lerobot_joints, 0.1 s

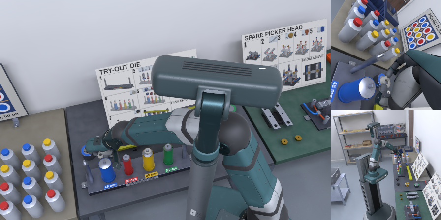R joints -91 21 107 13 -17, 49 578 155, 17 5 -98, -24 97 1, 9, tips 17 31 106, 18 64 107, 6 45 63. Torso joints 625. Base. Camera -392 78 1166, 56 30 -77, 46 -89 -1
{"j1.pos": -90.6, "j2.pos": 21.5, "j3.pos": 106.6, "j4.pos": 13.1, "j5.pos": -16.7, "grip.pos": 9, "thumb_x.pos": 17.3, "thumb_y.pos": 30.6, "thumb_z.pos": 106.4, "index_x.pos": 18.1, "index_y.pos": 64.0, "index_z.pos": 107.4, "middle_x.pos": 6.3, "middle_y.pos": 45.3, "middle_z.pos": 62.7, "t1.pos": 624.9, "forward.pos": 0.0, "left.pos": 0.0, "turn_left.pos": 0.0}

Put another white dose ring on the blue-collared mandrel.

{"j1.pos": -91.1, "j2.pos": 21.1, "j3.pos": 109.1, "j4.pos": 11.6, "j5.pos": -16.4, "grip.pos": 0, "thumb_x.pos": 17.6, "thumb_y.pos": 35.5, "thumb_z.pos": 104.8, "index_x.pos": 18.0, "index_y.pos": 59.1, "index_z.pos": 105.4, "middle_x.pos": 6.3, "middle_y.pos": 45.5, "middle_z.pos": 62.5, "t1.pos": 624.9, "forward.pos": 0.0, "left.pos": 0.0, "turn_left.pos": 0.0}
